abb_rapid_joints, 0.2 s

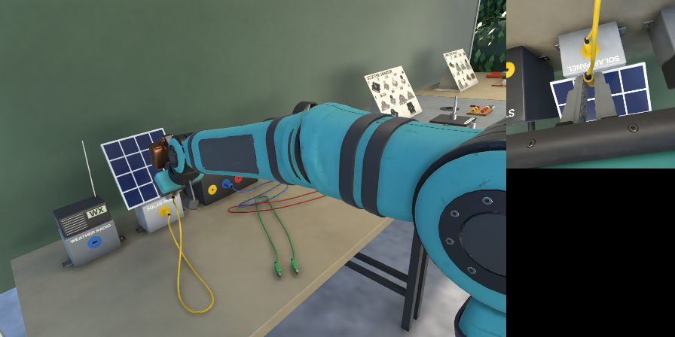R joints 20 5 98 5 30 -7, 825 -270 136, 70 -21 -69, 29 96 0, 11. Camera 216 217 500, 52 -76 -39, -84 -53 -9
MoveAbsJ [20.2,5.5,98.1,5.3,29.7,-6.9], vmax, fine, tool0;
g_MoveTo 10.8;

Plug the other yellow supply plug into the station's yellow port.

MoveAbsJ [25.9,6.6,97.3,13.0,30.1,-17.5], vmax, fine, tool0;
g_MoveTo 0.5;
